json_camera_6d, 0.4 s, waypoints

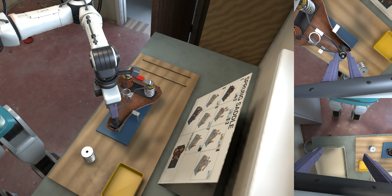R -395 143 479, -2 58 81, 61 -64 47, 128. L -121 46 832, -2 58 81, 32 77 -55, 24. Base. Camera 870, 2 -58 -81
{"right": {"position": [-0.395, 0.143, 0.479], "rotation": [-0.791, -0.507, 0.342, 0.611, -0.636, 0.471], "gripper": 0.128}, "left": {"position": [-0.121, 0.046, 0.832], "rotation": [0.948, -0.247, 0.201, 0.318, 0.773, -0.549], "gripper": 0.024}, "base": [0.000, 0.000, 0.000]}

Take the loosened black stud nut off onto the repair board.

{"right": {"position": [-0.395, 0.143, 0.479], "rotation": [-0.791, -0.507, 0.342, 0.611, -0.636, 0.471], "gripper": 0.128}, "left": {"position": [-0.121, 0.046, 0.833], "rotation": [0.884, 0.392, -0.257, -0.468, 0.712, -0.523], "gripper": 0.000}, "base": [0.000, 0.000, 0.000]}
